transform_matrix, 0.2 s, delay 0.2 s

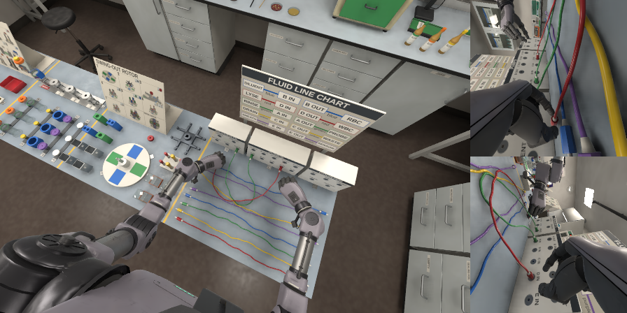R 485 -118 111, 74 10 -66, 16 94 31, 11, tips 15 28 125, 22 64 125, 5 44 74, -11 40 66, -27 38 59. L 495 245 19, 77 11 -63, -29 94 -19, 9, tips 15 -29 124, 22 -64 125, 5 -44 74, -11 -40 66, -27 -38 59. Base. Camera 211 23 925, 33 15 -93, 42 -91 0
right matrix: -0.649 0.158 0.744 0.485 0.339 0.936 0.096 -0.118 -0.681 0.315 -0.661 0.111; gripper: 0.011; thumb: 0.015 0.028 0.125; index: 0.022 0.064 0.125; middle: 0.005 0.044 0.074; ring: -0.011 0.040 0.066; little: -0.027 0.038 0.059
left matrix: -0.566 -0.290 0.772 0.495 -0.332 0.937 0.109 0.245 -0.755 -0.195 -0.626 0.019; gripper: 0.009; thumb: 0.015 -0.029 0.124; index: 0.022 -0.064 0.125; middle: 0.005 -0.044 0.074; ring: -0.011 -0.040 0.066; little: -0.027 -0.038 0.059
base: 0.000 0.000 0.000

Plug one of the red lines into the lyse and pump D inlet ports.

right matrix: -0.650 0.158 0.744 0.485 0.339 0.936 0.097 -0.118 -0.681 0.315 -0.661 0.111; gripper: 0.010
left matrix: -0.568 -0.291 0.770 0.495 -0.333 0.937 0.108 0.245 -0.753 -0.196 -0.629 0.016; gripper: 0.007; thumb: 0.015 -0.032 0.124; index: 0.022 -0.061 0.125; middle: 0.005 -0.044 0.073
